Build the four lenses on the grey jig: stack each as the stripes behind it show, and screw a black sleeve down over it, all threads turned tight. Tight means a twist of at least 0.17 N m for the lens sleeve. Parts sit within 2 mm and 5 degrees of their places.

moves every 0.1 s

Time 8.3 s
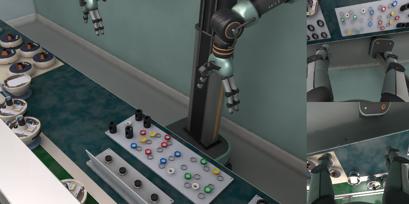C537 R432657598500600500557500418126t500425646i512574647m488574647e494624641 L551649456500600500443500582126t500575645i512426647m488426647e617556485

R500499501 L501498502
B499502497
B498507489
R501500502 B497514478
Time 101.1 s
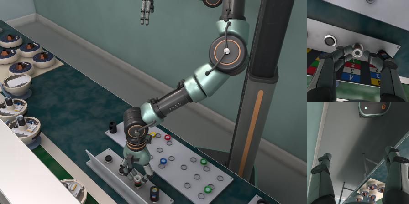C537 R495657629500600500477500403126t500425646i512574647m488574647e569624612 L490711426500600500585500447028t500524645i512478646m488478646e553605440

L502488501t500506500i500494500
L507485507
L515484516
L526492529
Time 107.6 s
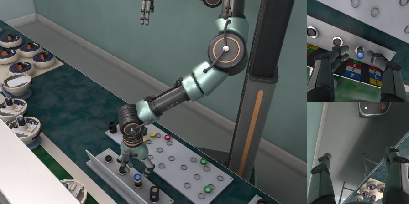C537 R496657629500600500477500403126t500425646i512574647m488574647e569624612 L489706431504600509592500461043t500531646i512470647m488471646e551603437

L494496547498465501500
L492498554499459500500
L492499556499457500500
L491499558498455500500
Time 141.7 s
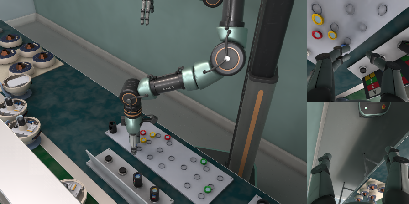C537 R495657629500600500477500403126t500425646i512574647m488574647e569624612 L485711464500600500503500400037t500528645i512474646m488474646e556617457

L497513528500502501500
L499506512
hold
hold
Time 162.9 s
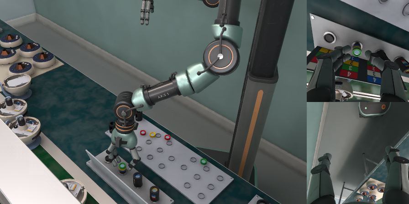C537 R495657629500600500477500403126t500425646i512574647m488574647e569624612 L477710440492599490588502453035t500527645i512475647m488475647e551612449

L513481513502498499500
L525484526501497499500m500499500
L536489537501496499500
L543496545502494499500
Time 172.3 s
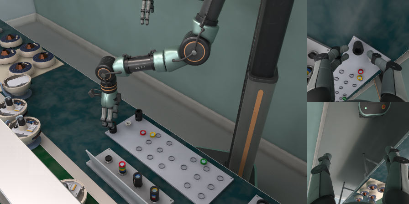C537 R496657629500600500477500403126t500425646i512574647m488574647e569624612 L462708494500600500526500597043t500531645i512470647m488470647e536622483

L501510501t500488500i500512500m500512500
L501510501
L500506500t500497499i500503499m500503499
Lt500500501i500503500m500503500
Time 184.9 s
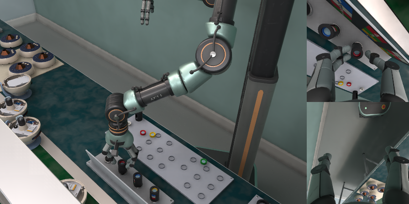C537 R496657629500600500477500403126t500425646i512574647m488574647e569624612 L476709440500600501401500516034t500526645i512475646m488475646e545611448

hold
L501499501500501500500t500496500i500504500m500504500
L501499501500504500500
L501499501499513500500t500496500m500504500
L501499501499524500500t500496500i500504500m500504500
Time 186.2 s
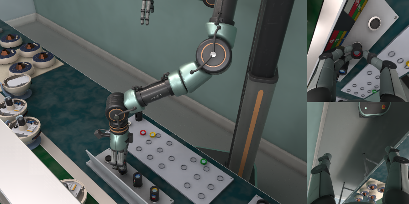C537 R496657629500600500477500403126t500425646i512574647m488574647e569624612 L477709440501600500532500595022t500519645i512480646m488481646e545611449

L501498501500561501500
L501499501500561501500t500495499i500505499m500505499
L501499501500562500500
L502498501500562500500t500494498
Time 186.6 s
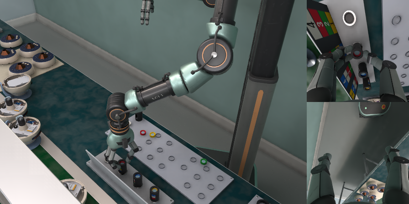C537 R496657629500600500477500403126t500425646i512574647m488574647e569624612 L477709440500600500593500538022t500520645i512480646m488481646e546611448

L502499501500561500500t500492497i500506498m500506498
L501499500500561500500i500507498m500507498
L501499501500562500500
L501498501500562500500
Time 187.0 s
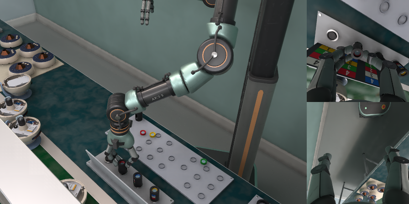C537 R495657629500600500477500403126t500425646i512574647m488574647e569624612 L477709440500600500588500453022t500520645i512481646m488481646e546611448

L501498500500562499500
L501499500500561499500
L501499501500560500500t500493498i500505498m500505498
L501499501500562500500t500494499i500504499m500504499
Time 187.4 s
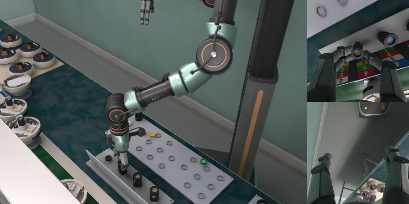C537 R495657629500600500477500403126t500425646i512574647m488574647e569624612 L476709440500600500521500402022t500520645i512481646m488481646e545611448

L501498500500561500500t500494498
L501499500500561500500i500503499
L501499500500562500500
L501499501500561500500i500504499
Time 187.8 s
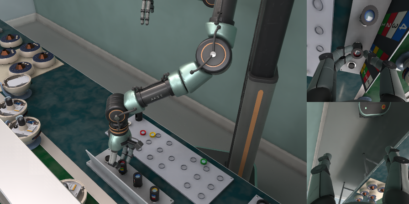C537 R495657629500600500477500403126t500425646i512574647m488574647e569624612 L476709440500600500439500421022t500520645i512480646m488481646e545611448

L501499501500560500500
L501499501500556500500
L501499501500537500500
hold
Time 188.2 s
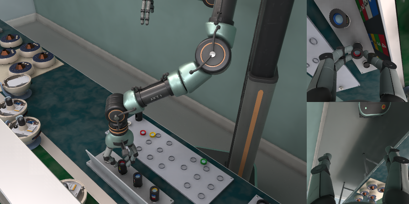C537 R496657629500600500477500403126t500425646i512574647m488574647e569624612 L476709440500600500404500473022t500520645i512480646m488481646e545611448

L501498500500503501500
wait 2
L501499500
hold
Lt500497499i500502499m500502499
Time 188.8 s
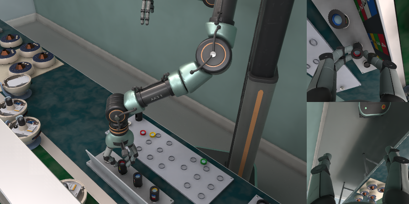C537 R496657629500600500477500403126t500425646i512574647m488574647e569624612 L476709440500600501403500474022t500520645i512480646m488481646e545611448

L501499500500498500500t500501500i500501500m500501500
L501499500500493500500t500502500i500498500m500498500
L501499500500486500500t500503500i500497500m500497500
L501498500499474500500t500504500i500496500m500496500
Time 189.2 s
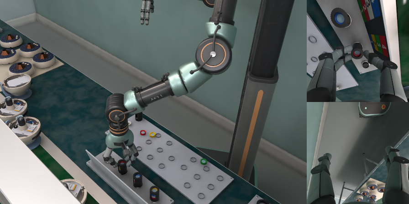C537 R496657629500600500477500403126t500425646i512574647m488574647e569624612 L476709440500600501407500464026t500522645i512479646m488479647e545611448

L502498500500458500500t500503500
L502499501500446500500m500497500
L502499500500443500500t500501500
L502499501500441500500i500499500
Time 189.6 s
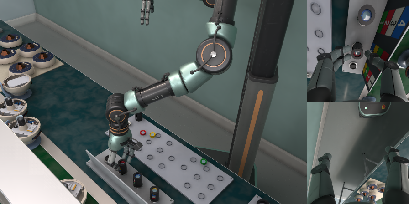C537 R496657629500600500477500403126t500425646i512574647m488574647e569624612 L476709440500600500451500413032t500525645i512476647m488476647e545611448

L502499501500441500500
L502499501500442500500
L502498501500441500500
L502498501500441500500
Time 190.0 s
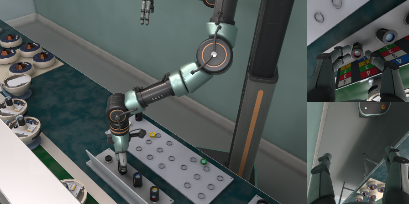C537 R495657629500600500477500403126t500425646i512574647m488574647e569624612 L477709440500600500531500405033t500526645i512475647m488475647e546611448

L501499501500441500500
L501499501500442500500
L501499502500441500500
L501498502500442500500
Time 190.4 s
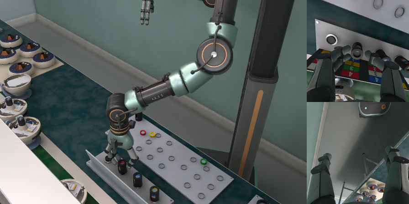C537 R495657629500600500477500403126t500425646i512574647m488574647e569624612 L477709440500600500591500459033t500526645i512475647m488475647e545611448

L501499502500440500500
L500499501500439500500
L500499501500439500500
L500498502500439500500
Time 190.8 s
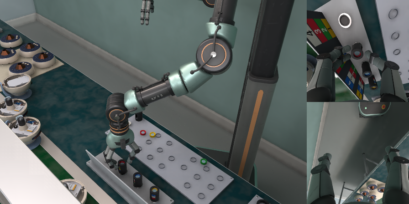C537 R496657629500600500477500403126t500425646i512574647m488574647e569624612 L477709440500600500590499543033t500526645i512475647m488475647e545611448

L501499501499440500500
L500499501499440500500
L500499501500439500500
L500499500500438500500
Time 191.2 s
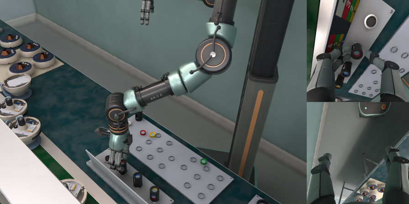C537 R496657629500600500477500403126t500425646i512574647m488574647e569624612 L476709441501600500525500597033t500526645i512475647m488475647e545611449

L500499499500439500500
L500498500500438500500
L500498500499438500500
L501499500499439500500
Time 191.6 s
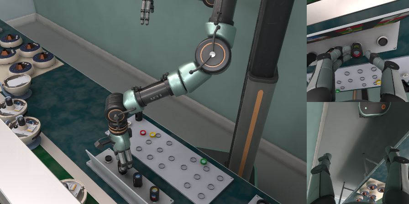C537 R495657629500600500477500403126t500425646i512574647m488574647e569624612 L476709440501600500442500581033t500526645i512475647m488475647e544611449

L501499500500439500500
L501499499500441501500
L501499499500461500500
L501499500500483500500
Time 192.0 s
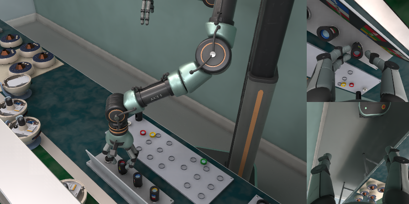C537 R496657629500600500477500403126t500425646i512574647m488574647e569624612 L476709440500600500402500518033t500526645i512475647m488475647e545611448

hold
L501498501
hold
Lt500497500i500503500m500503500
L501499500500501500500t500496500i500505500m500505500
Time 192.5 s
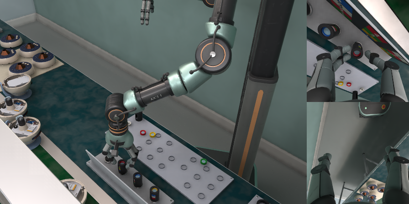C537 R496657629500600500477500403126t500425646i512574647m488574647e569624612 L476709440500600501401500516032t500525645i512475647m488475647e545611448

L501499500500503500500t500496500
L501499501500512500500t500496500i500505500m500505500
L501499501500523500500t500499500i500501500m500501500
L501499502500538500500t500496499i500503499m500503499
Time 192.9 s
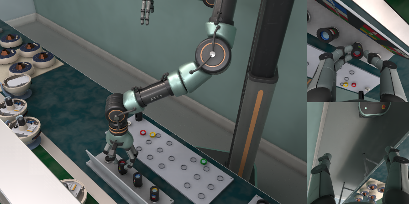C537 R496657629500600500477500403126t500425646i512574647m488574647e569624612 L476709440500600501405500532024t500521645i512480647m488480647e544611448

L501499502500552501500t500493497i500506498m500505498
L501499502500559501500
L501498501500562500500t500492498i500507498m500507498
L502498501500561500500t500492498i500508498
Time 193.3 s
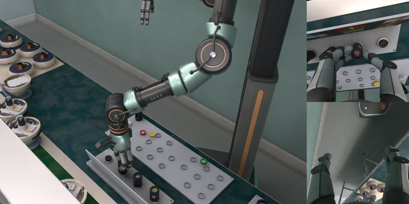C537 R496657629500600500477500403126t500425646i512574647m488574647e569624612 L476709440500600500455500589022t500520645i512480646m488480646e545611449

L502499501500562500500
L502499501500561501500m500507498
L502498501500561500500
L502498501500562500500
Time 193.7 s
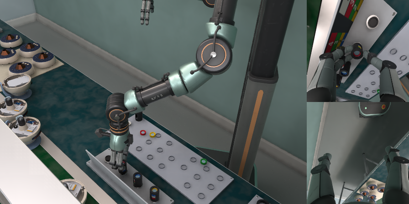C537 R495657629500600500477500403126t500425646i512574647m488574647e569624612 L476709440500600500540500592022t500520645i512481646m488481646e545611448

L502499501500561500500
L502499501500561500500
L502498501500561500500
L502498500500560500500
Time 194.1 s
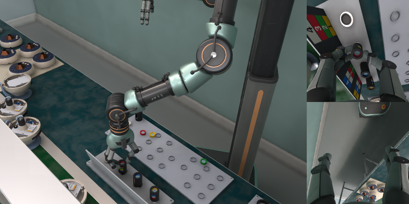C537 R495657629500600500477500403126t500425646i512574647m488574647e569624612 L477709440500600500596500529022t500520645i512481646m488481646e545611448

L502499500500561500500
L501499500500560500500
L501498500500561500500
L501498500500561500500
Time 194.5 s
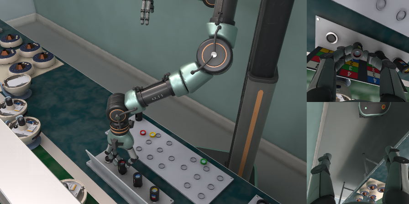C537 R495657629500600500477500403126t500425646i512574647m488574647e569624612 L477709440500600500584500446022t500520645i512481646m488481646e546611448

L501499500500562500500
L501499500500562500500
L501498500500560500500
L500498500500560500500
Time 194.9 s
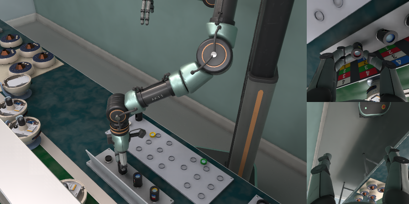C537 R495657629500600500477500403126t500425646i512574647m488574647e569624612 L477709440500600500513500401022t500520645i512481646m488481646e545611448

L500499500500562500500
L500499501500562500500
L500498501500560500500
L500499501500561500500
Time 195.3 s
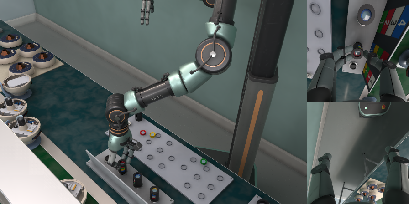C537 R496657629500600500477500403126t500425646i512574647m488574647e569624612 L476709440500600500433500426022t500520645i512481646m488481646e545611448

L500499501500558500500
L501498501500540501500
L501498501500516501500
hold
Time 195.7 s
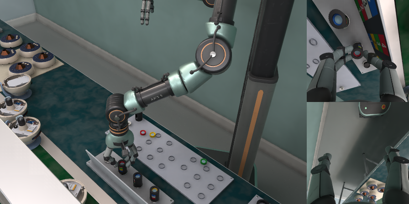C537 R495657629500600500477500403126t500425646i512574647m488574647e569624612 L476709440500600500404500473022t500520645i512481646m488481646e545611448

hold
L501499501500499500500t500493497i500506498m500505498
L501499500500497500500t500497499i500502499m500502499
L501498500500490500500t500501500i500499500m500499500
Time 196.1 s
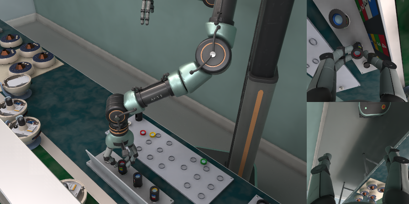C537 R496657629500600500477500403126t500425646i512574647m488574647e569624612 L476709440500600501404500470023t500520645i512481646m488480646e545611448

L501498500500481500500t500502500i500498500m500498500
L502499500500465500500t500503500i500497500m500497500
L502499500500450500500t500504500i500496500m500496500
L502499500499442500500m500497500
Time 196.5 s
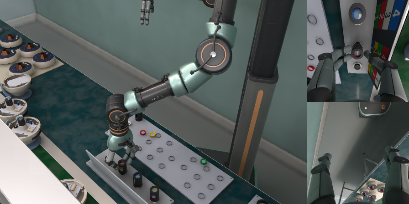C537 R495657629500600500477500403126t500425646i512574647m488574647e569624612 L476709440500600500434500425030t500524645i512477647m488477646e545611448

L502499500499440500500i500497500
L502499501500441500500t500501500
L502498501500440500500t500501500m500499500
L502498501500440500500
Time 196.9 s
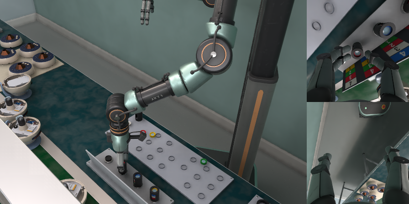C537 R495657629500600500477500403126t500425646i512574647m488574647e569624612 L476709440500600500512500401033t500526645i512475647m488476646e545611448

L502499501500440500500
L502499501500440500500
L502499502500441500500
L501499502500441500500
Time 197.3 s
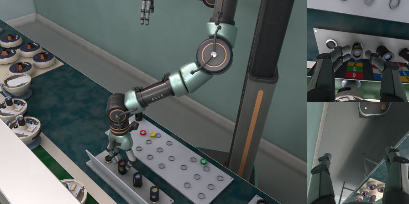C537 R495657629500600500477500403126t500425646i512574647m488574647e569624612 L477709440501600500582499443034t500526645i512475647m488475646e545611448

L501499502500440500500
L500498501500440501500
L501498501500441501500
L501499501500440500500
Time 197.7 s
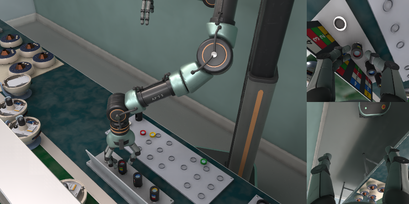C537 R495657629500600500477500403126t500425646i512574647m488574647e569624612 L477709440500600500597500525034t500526645i512475647m488475646e546611448

L500499502500441500500
L500499502500442500500
L500499501500441500500
L500499500500441500500
